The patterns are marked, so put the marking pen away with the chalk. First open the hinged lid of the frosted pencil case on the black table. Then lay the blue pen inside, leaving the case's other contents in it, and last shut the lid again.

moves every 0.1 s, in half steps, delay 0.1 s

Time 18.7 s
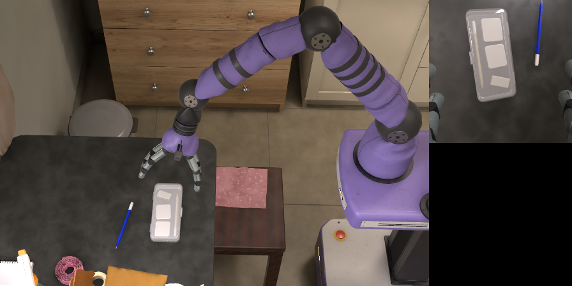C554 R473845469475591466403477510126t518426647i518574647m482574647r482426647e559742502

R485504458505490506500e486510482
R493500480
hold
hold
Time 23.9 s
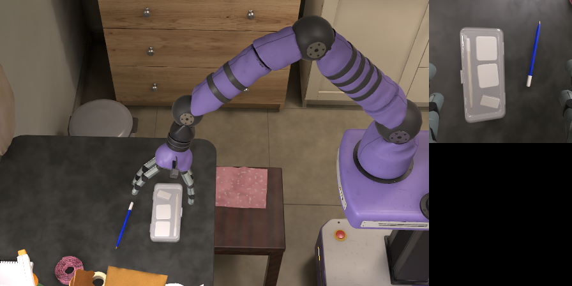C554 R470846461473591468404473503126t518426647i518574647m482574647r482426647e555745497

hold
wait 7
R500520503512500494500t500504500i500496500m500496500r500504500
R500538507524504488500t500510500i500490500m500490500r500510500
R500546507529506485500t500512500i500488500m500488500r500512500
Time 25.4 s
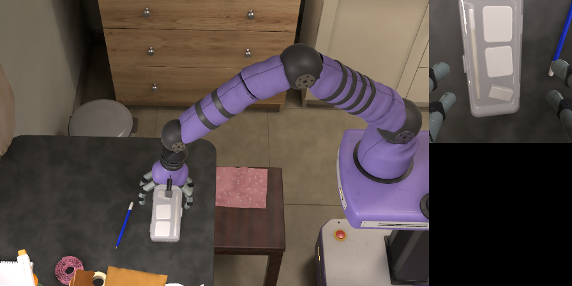C554 R470861464485599492401485502102t518441647i518560647m482560647r482440647e548752483

R502540501503500500500t500508502i500477501m500477501r500523501
R502524501t500500499i500499499m500499499r500501499
R500518500t500508500i500492500m500492500r500508500
Rt500497499i500511499m500511499r500490499
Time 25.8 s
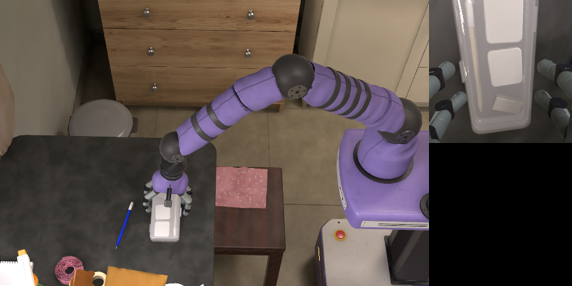C554 R470869464486599495401486502085t518446648i518546648m482546648r482453648e545758480

Rt500498499m500507499r500493499
hold
hold
hold
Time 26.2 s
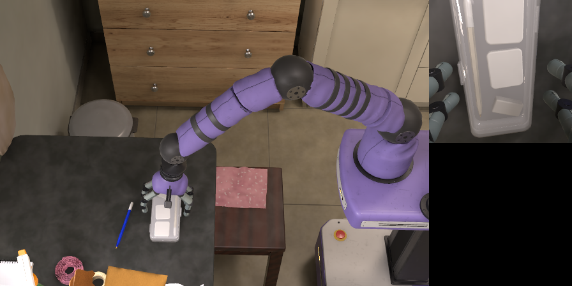C554 R470870464486599495401486502097t518443647i518556647m482556647r482444647e544758480

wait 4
R500500500
R500504500
R500506500
R502506501
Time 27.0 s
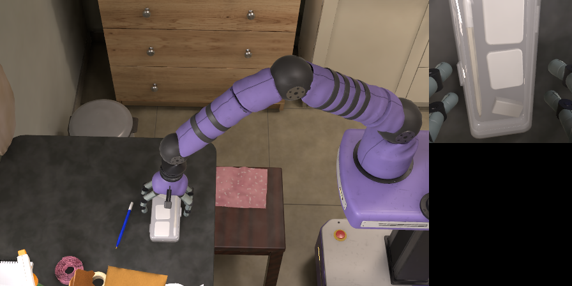C554 R470871464486599495401486502098t518443646i518557647m482557647r482443647e544758480

R502506501
R500506500
R501506498
R501508498
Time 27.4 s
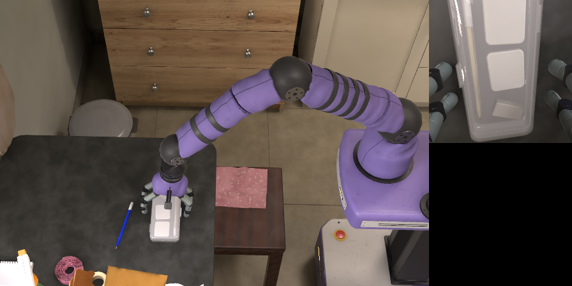C554 R470872464486599495401486502098t518443646i518557647m482557647r482443646e543759480

R501510498
R500500500
R500498500r500500501
hold
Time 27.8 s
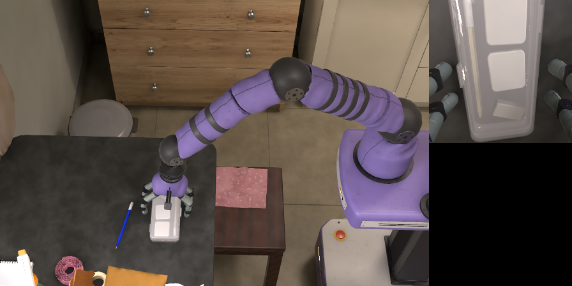C554 R470872464487599495401487502098t518443646i518557647m482557647r482443646e543759480

hold
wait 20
Rt500506500i500496500m500494500r500505500
Rt500511500i500490500m500489500r500511500
Rt500511500i500489500m500488500r500512500
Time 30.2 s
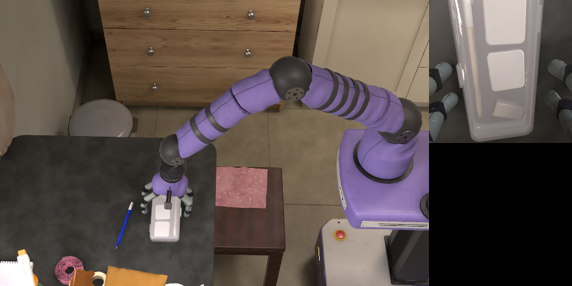C554 R470872464486599495401486502096t518444646i518556647m482556647r482443647e543759480

Rt500508500i500489498m500488495r500512496
Rt500493500i500489492m500493496r500510492
Rt500505501i500486500m500485500r500514500
Rt500521498i500471497m500469498r500531498
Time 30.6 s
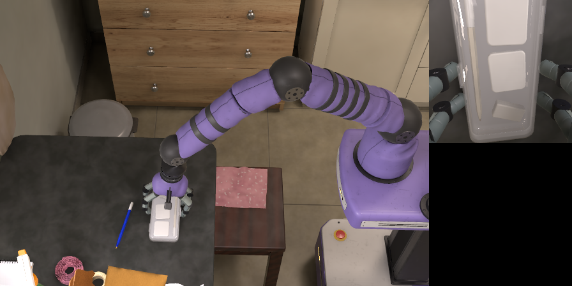C554 R470872464486599495401486502079t518451647i518546645m482546643r482455644e543759480

Rt500535494i500460494m500458492r500545492
R511498499i500459491m500458490r500546489
R528498499t500530495i500458490m500457489
R544496499i500457489m500456488
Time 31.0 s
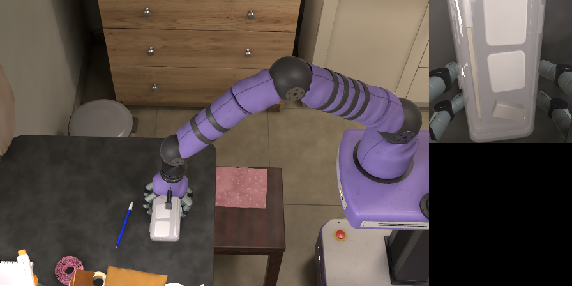C554 R471872464486599495401486502075t518453647i518544646m482544646r482456646e544759480

R548498499
R540502501
R523504500
R509506502492500497500
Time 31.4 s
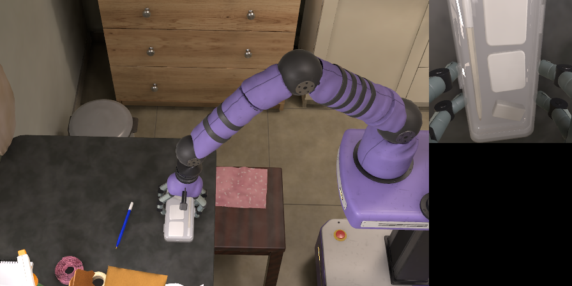C554 R479872464486599495401486502075t518453647i518544646m482544646r482456646e548753480

R502504504478498493500
R500504507467496490500
R500504507466498489500
R498504506463498492500
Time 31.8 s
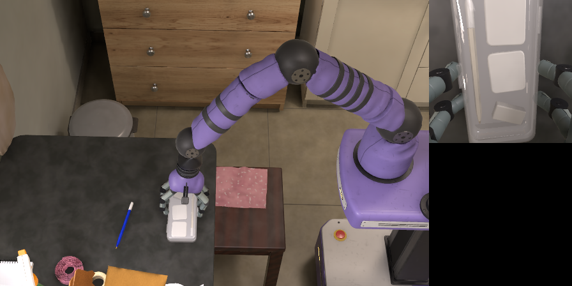C554 R481872464490598482400491502075t519453647i518544646m482544646r482456645e546754490

R500502507461498495500
R501500508460498499500
R500502507460498502500
R501502506469500501500
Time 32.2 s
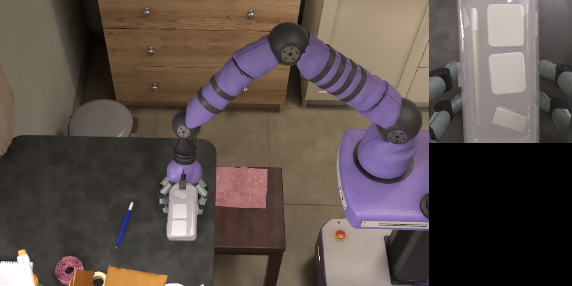C554 R481871465495591458400495502075t519454647i518545647m482543645r482456645e544759509

R499502504483500502500
R500504500
Ri500464490m500454487r500545488
R500500500497500500500
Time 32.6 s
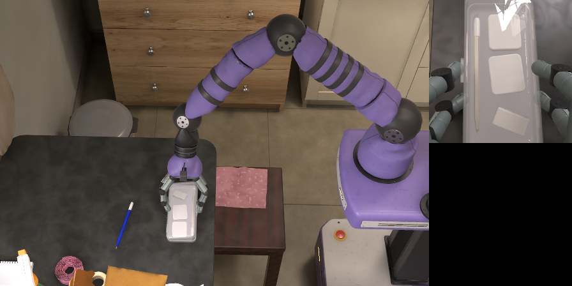C554 R481871465495585447400495502068t519456647i518539647m482544646r482457646e544763518

R499500502
hold
hold
hold
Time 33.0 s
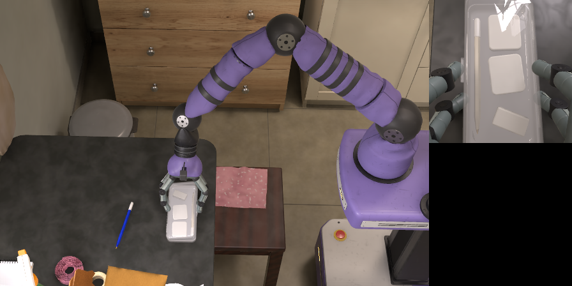C554 R481871465495584446400495502068t519456647i518540647m482544646r482457646e544763518

R500500500500500497500t500514499i500480497m500476497r500524497
R498502499500500493500t500501500i500499500m500500501r500500501
R498502499499500494500t500499500i500501500m500501501r500499501
R501502498500500497500t500498500i500502500m500501500r500499500
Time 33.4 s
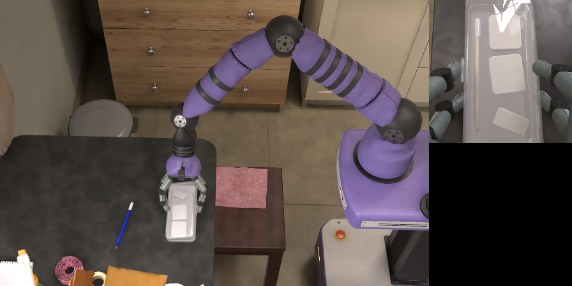C554 R481871465497584446400498502070t519455647i518541647m482546646r482455646e543764518

R500502500500500497500t500498500i500503500m500501500r500499500
Rt500498500i500503500m500501500r500498500
R500504500i500504500m500501500
Ri500505501
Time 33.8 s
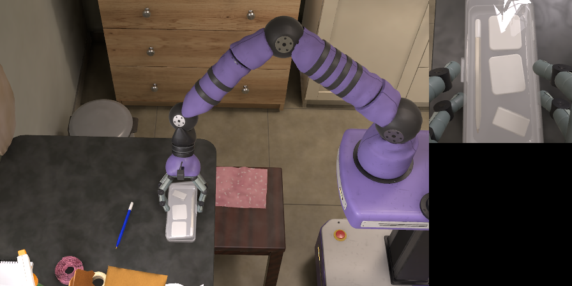C554 R481871465498584445400499502073t519452647i518541646m482548647r482454647e543765518

Ri500505501
Ri500505501
Ri500505501
hold
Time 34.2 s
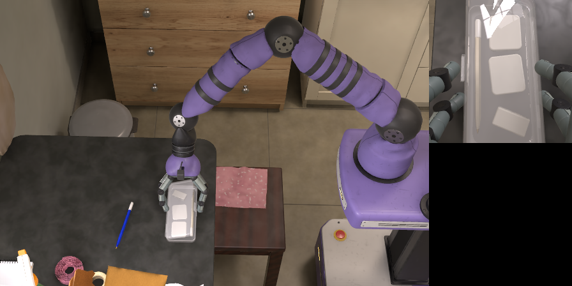C554 R481871465498584445400499502075t519452647i518543647m482548647r482453647e543765518

hold
Ri500503500
hold
Ri500501500
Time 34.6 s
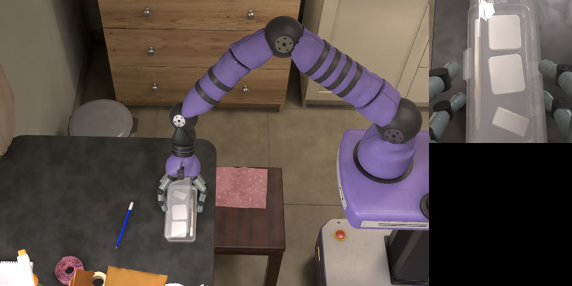C554 R481871465498584445400499502078t519452647i518546647m482548647r482453647e543765518

R501502498502500497500
R501498498507500488500i500499500
R498494499511498479500i500498501
R498494499520498477500i500497501
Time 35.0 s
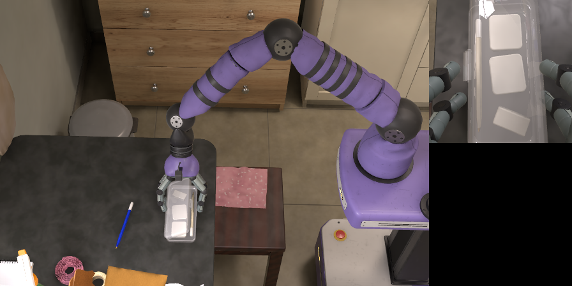C554 R481871465502585448400504502079t519452647i518547647m482548647r482453647e542765516

R498496499529498485500i500497501
R498498496536496490500
R498502496535494491500i500497500
R498502496524496495500i500497500
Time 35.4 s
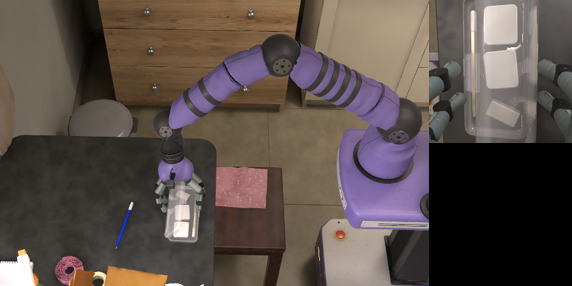C554 R480870465513594467401514502077t519452647i518545647m482548647r482453647e540764502

R500498500
Ri500499500
hold
Ri500501500
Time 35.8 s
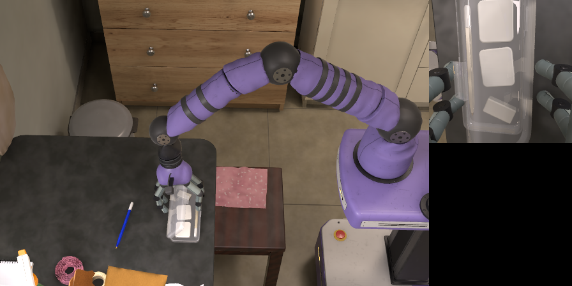C554 R480870466514595474401515502076t519452647i518543647m482548647r482453647e539764496

Ri500502500
Ri500503499r500499500
hold
R498498499t499502500m500498500r500501500
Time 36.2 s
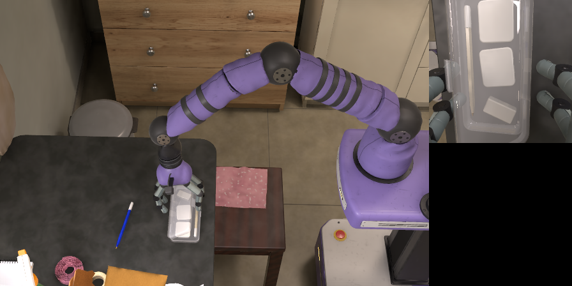C554 R480870466514595474401515502078t519452647i518545647m482548647r482453647e539764496

R497488498504500505500t499504500i500495500m500494500r500506500
R494476495507500510500t500509500i500487500m500487500r500513500
R492470494506500515500t500517499i500475497m500476498r500524497
R492474494502500517500t500519497i500474492m500474495r500526495
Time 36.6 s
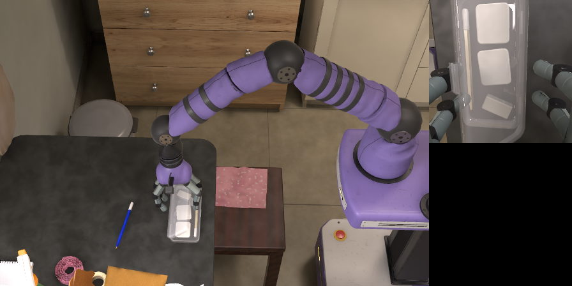C554 R479866465509597477401510502065t518458647i518538647m482540647r482461647e541761495

R490478493501500518500t500497497i500507497m500505497r500494497
R490484493501500518500t500495500i500510501m500508500r500492500
R492488494499500517500t500503498i500499499m500497497r500503497
R489494491499500514500t500499495i500505494m500505494r500495494
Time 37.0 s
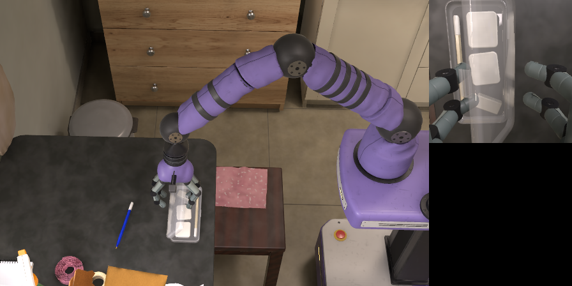C554 R477862464495597478400496503055t518463645i518533644m482534644r482467644e546755494

R486498489500500510500t500498493m500505493r500495493
R484498488t500495494i500508494m500508494r500492494
R483502489500500503500t500500495i500501493m500501493r500499493
R483504492t500503494i500497493m500497493r500503493
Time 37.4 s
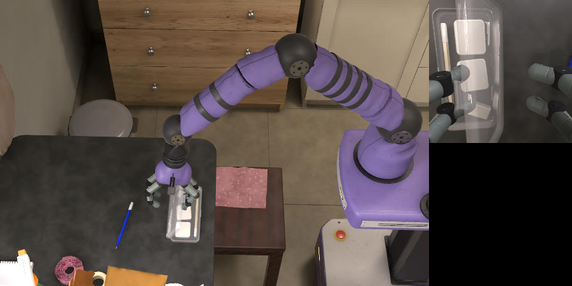C554 R473862462490597478401490503056t518463638i518535637m482535637r482465637e546754493

R484504495500500497500t500507493i500496495m500496495r500504495
R483504499499500492500t500504495i500495498m500495498r500504498
R482504501500500490500t500502498i500496500m500495500r500505500
R483506502500500490500t500501500i500496500m500496500r500504500
